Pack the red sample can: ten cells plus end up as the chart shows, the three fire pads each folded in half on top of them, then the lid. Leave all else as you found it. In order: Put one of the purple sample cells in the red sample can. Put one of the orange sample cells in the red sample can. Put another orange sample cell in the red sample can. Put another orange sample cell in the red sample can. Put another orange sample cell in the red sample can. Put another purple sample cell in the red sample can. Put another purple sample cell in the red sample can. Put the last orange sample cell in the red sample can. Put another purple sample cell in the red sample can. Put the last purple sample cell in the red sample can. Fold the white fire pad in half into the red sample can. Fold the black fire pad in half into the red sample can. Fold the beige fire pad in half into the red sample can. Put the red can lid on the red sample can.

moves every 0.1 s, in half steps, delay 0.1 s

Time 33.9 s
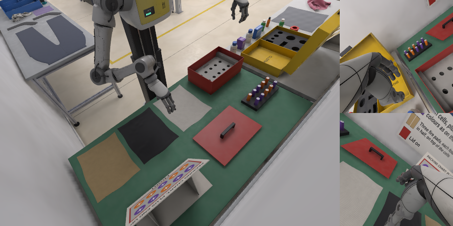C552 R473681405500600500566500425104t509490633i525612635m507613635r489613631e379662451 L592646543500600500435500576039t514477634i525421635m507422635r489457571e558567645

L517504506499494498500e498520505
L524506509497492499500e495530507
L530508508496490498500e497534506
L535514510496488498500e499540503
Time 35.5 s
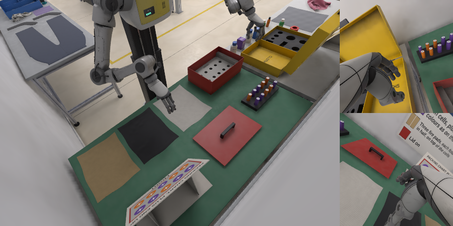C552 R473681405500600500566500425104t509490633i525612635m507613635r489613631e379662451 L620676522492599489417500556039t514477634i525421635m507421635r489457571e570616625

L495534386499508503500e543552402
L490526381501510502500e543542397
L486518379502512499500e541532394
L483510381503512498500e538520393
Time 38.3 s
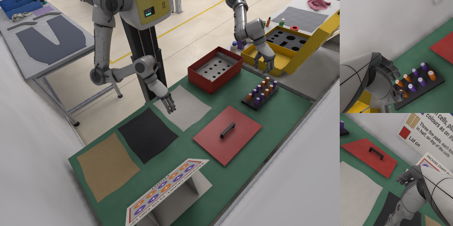C552 R473681405500600500566500425104t509490633i525612635m507613635r489613631e379662452 L612680455500600500434500575035t514475634i525423635m507423635r489457571e590622564

L513540486
L513556483r500500501
L513568483
L508570486t500501500
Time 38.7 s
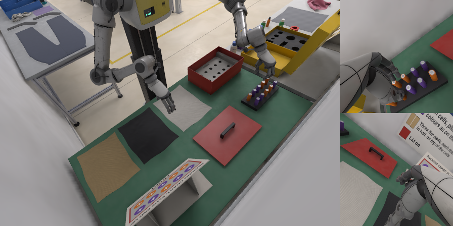C552 R473681405500600500566500425104t509490633i525612635m507613635r489613631e379662452 L615692451499600500434499575034t514474634i525424635m507424635r489457571e586628558

L505564493
L502550496e485520481
L500538500
L498530501
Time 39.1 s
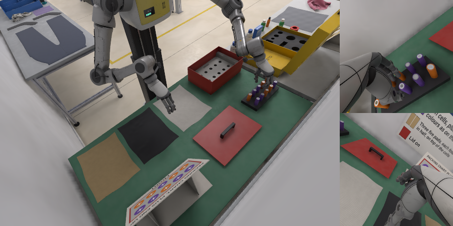C552 R473681405500600500566500425104t509490633i525612635m507613635r489613631e379662452 L616703450500600500434500575034t514475634i525424635m507424635r489456572e583632555

L499528503
L498522501
L498518501
L498510501
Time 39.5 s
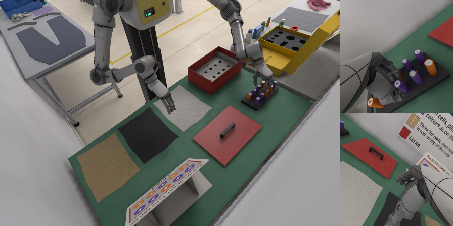C552 R473681405500600500566500425104t509490633i525612635m507613635r489613631e379662452 L616709450500600500434500575034t514475634i525424635m507424635r489456572e581636553

L499502503
hold
hold
Lt500498500i500502500m500502500
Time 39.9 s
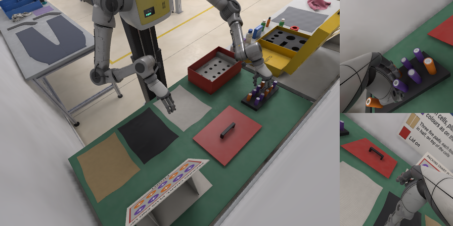C552 R473681405500600500566500425104t509490633i525612635m507613635r489613631e379662452 L616710450500600500434500575034t514475634i525424635m507424635r489456572e581636553

Lt501495500i500505500m500505500
hold
Lt501496500i500505500m500505500
Lt501496500i500505500m500505500
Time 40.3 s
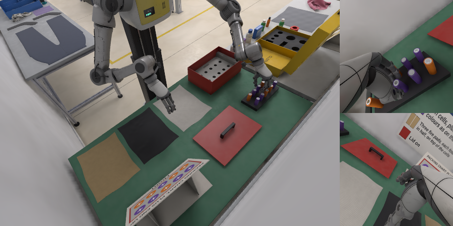C552 R473681405500600500566500425104t509490633i525612635m507613635r489613631e379662452 L616710450500600500434500575025t515470634i525428635m506428635r489456572e581636553

Li500505500m500505500
Lt501497500i500505500m500505500
Lt501496500i500505500m500505500
Li500505500m500505500
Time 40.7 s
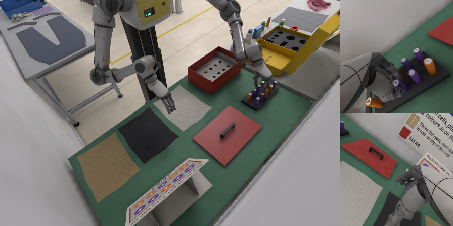C552 R473681405500600500566500425104t509490633i525612635m507613635r489613631e379662451 L616710450500600500434500575016t516467634i526434636m506435636r489456572e581636553

Lt500501500i500501500m500505500
Lt500495499i499503499m500502499r500500499
Lt501488497i499505498m500503498r500500497
Lt501487497
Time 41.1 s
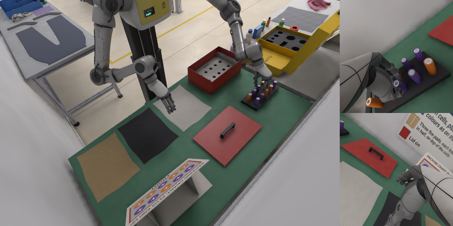C552 R473681405500600500566500425104t509490633i525612635m507613635r489613631e379662452 L616710450500600500434500575015t516468635i525436636m507437636r489456571e581636553

Lt501489497r500500497
Lt501489497i499506498m500505498r500500497
Lt501489497i499507498r500500497
Lt501489497m500506497r500500497
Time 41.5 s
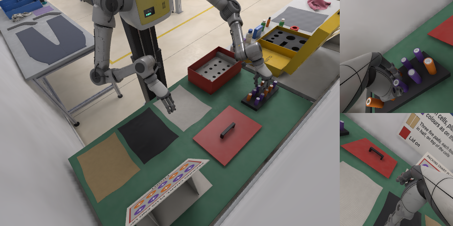C552 R473681405500600500566500425104t509490633i525612635m507613635r489613631e379662451 L616710450500600500434500575013t516466634i526435636m507436636r489456567e581636553

L498496501
L498488501t501489497r500499497
L499478503
L499470503
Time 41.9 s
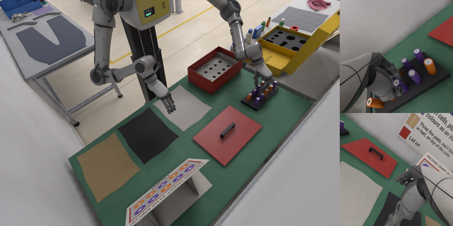C552 R473681405500600500566500425104t509490633i525612635m507613635r489613631e379662451 L616709450500600500434500575013t516466634i526436636m507437635r489456564e581636553

L498466501t501488497r500499498
L498460501t501487496i498507498r500499498
L498450501t501486496i498508498m499507498r500499498
L497434502t502485495i498508497m499507497r500499499
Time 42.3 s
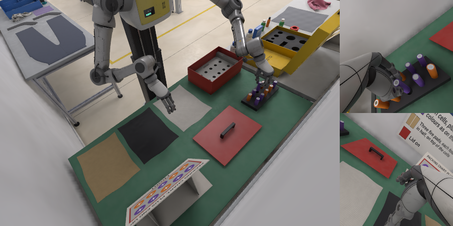C552 R473681405500600500566500425104t509490633i525612635m507613635r489613631e379662452 L616701450500600500434500575013t516466634i526436636m507437635r489454561e583633555

L493420504t501485495e527458510
L484412516t501485496
L472412527t501485495
L456422541t501485495
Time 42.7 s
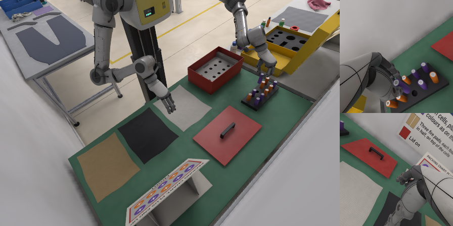C552 R473681405500600500566500425104t509490633i525612635m507613635r489613631e379662452 L613682453500600499434501575012t516466634i526436635m506438635r489454560e589624561

L442442551t501485495
L432466562t501485495
L426482568t501485496e499492556
L424494569t501485496
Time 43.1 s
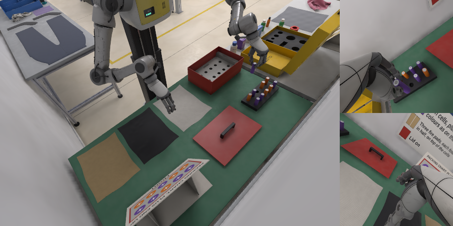C552 R473681405500600500566500425104t509490633i525612635m507613635r489613631e379662452 L602674463501600499434501575012t516465634i526436636m506437635r489454560e590622571

L424498569t501485496
L424500569t501485495
L424500569t501485495
L424502569t501485495e487504546
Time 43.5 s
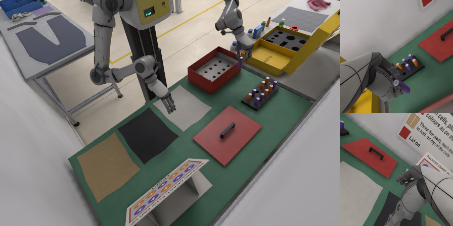C552 R473681405500600500566500425104t509490633i525612635m507613635r489613631e379662452 L586673477501600499434501575012t516465634i526436635m506437635r489454560e588622583

L424500569t501485496e486502545
L422500570t501485496e482506545
L426500565t501485496
L448502546t501485495
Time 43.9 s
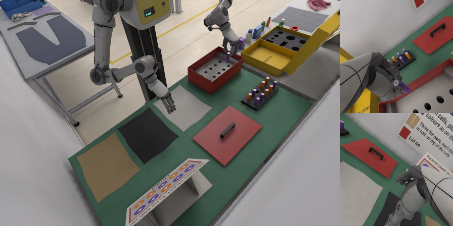C552 R473681405500600500566500425104t509490633i525612635m507613635r489613631e379662451 L570673492500600499434501575012t516465634i526436635m506437635r489454560e584623594

L470502524t501485495
L482502513t501485495
L486502512t501485496
L485500513t500485496
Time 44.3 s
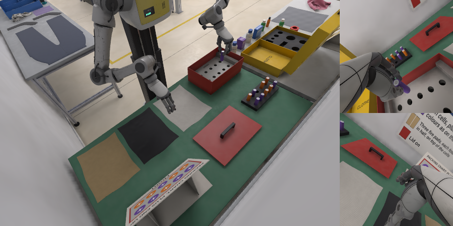C552 R473681405500600500566500425104t509490633i525612635m507613635r489613631e379662451 L564674497500600500434500575012t516465634i526436636m506437635r489454560e581625599

L482500513t500485496e486518508
L481500511500502500500t500485495e464546514
L484500512t500485495e442570519
L475494496497506499500t500485495e390628505
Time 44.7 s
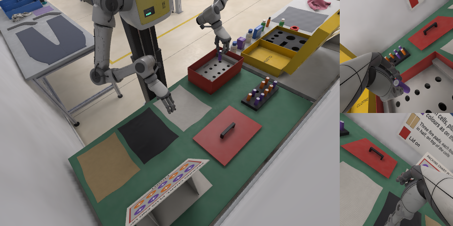C552 R473681405500600500566500425104t509490633i525612635m507613635r489613631e379662451 L561674500500600500435500576012t516465634i526436635m506437635r489454560e574634603

L476492495496504498500t500485495e322676486
L484508525502496499500t500485496e272670483
L473534554504494500500t500485496e289606509
L455554558503496498500t500485496e346542541
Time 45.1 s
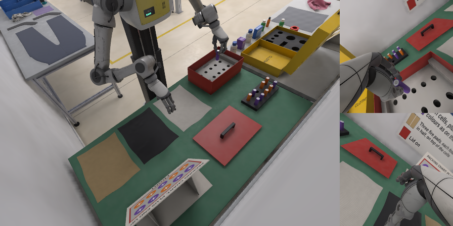C552 R473681405500600500566500425104t509490633i525612635m507613635r489613631e379662451 L557675502499600499435500576012t516465634i526436635m506437635r489454560e544660601

L459568542t500485495e401508552
L475574525t500485495
L490566510t500485495
L496550505t500485496m500506498
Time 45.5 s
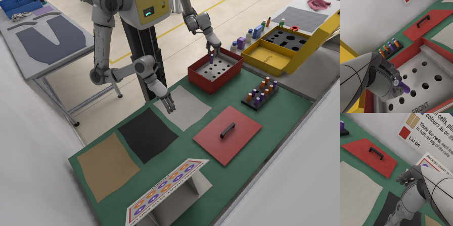C552 R473681405500600500566500425104t509490633i525612635m507613635r489613631e379662451 L550691510500600500434500575012t516465634i526436635m506437635r489454560e518665612

L498534501t500485496
L497524502t500485495
Lt500485495m500506497
Lt500485495
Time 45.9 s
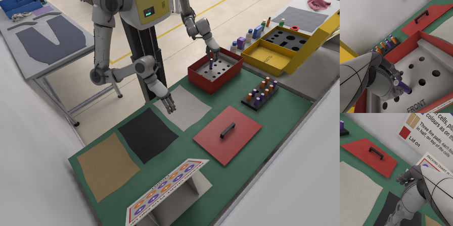C552 R473681405500600500566500425104t509490633i525612635m507613635r489613631e379662451 L550697510500600500434500575012t516465634i526436636m506437636r489454560e515664613

Lt500485496
Lt500485495
Lt500485495
Lt499485495
